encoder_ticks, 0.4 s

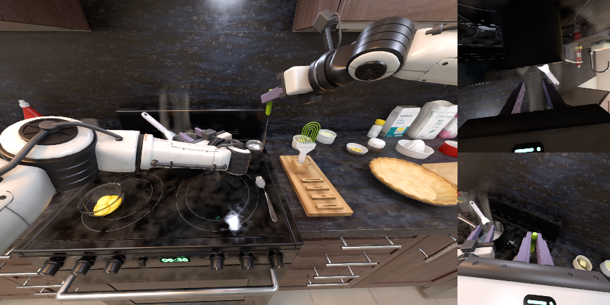R joints 131 53 -111 110 73 -46 51, 616 -175 302, 83 29 -47, 33 -94 -1, 14. L joints 98 -2 -113 77 28 -104 -66, 663 81 169, 83 53 -14, -54 84 0, 50. Torso joints 361. Base. Head -6 35. Camera 159 -8 432, 81 -8 -57, -10 -99 0
3536,2655,783,3298,2881,1529,2627,14,3167,2024,762,2929,2369,868,1293,50,361,0,0,2048,1982,2446

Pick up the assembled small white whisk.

3536,2659,783,3301,2880,1529,2627,0,3167,2021,763,2928,2369,867,1293,50,361,-14,1,1966,1982,2445
